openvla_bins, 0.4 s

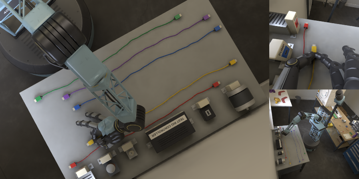R -167 216 1449, -60 39 70, -54 -84 0, 0, tips 0 -8 176, 30 99 175, 0 10 178, -30 110 169. Base. Camera 1486, 0 -8 -100

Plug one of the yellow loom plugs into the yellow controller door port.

127 126 114 128 126 117 0 128 128 128 128 125 129 128 128 128 128 126 129 128 128 128
